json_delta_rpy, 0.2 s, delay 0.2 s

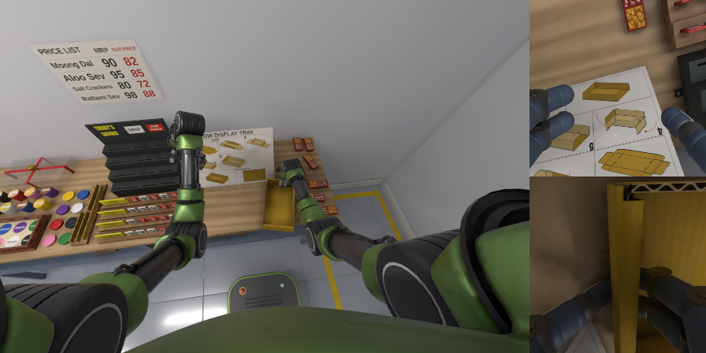R 615 -159 21, -8 14 -99, -99 14 10, 4, tips 0 -11 144, 12 11 146, -12 10 146. L 600 231 299, 0 0 -100, 36 93 0, 68, tips 0 43 146, 12 -42 147, -12 -42 147. Base. Camera 104 -8 945, 52 -6 -85, -12 -99 0

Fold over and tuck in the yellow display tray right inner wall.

{"right": {"position": {"x": -2.0, "y": -0.7, "z": 0.3}, "grip": 0.00}}
